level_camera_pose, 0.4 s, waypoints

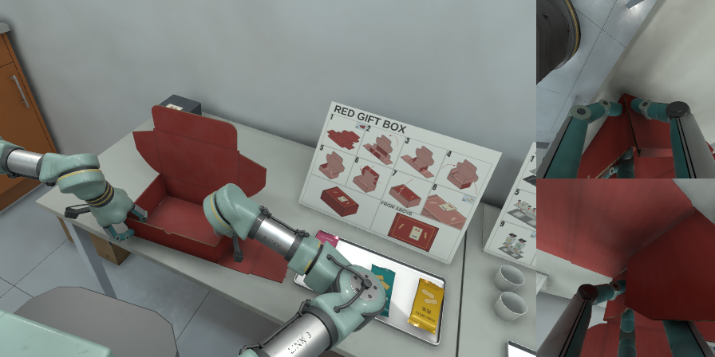R -49 705 600, -1 83 55, -96 -16 22, 0, tips 0 -6 145, 5 8 145, -4 7 146. L -301 717 582, 19 96 22, -65 -5 76, 11, tips 0 17 142, 8 -9 141, -10 -5 141. Base. Camera 746, 4 67 74, 100 -6 0
R488676400499583555404484522000t500500500i500500500m500500500 L425679396519596522435495576011t500500500i500500500m500500500 B500500500

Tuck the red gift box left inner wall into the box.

R488678400499585553404485523007t500495500i504502501m496502500 L424679396519596522435495576000t500478486i486524483m519509486 B500500499
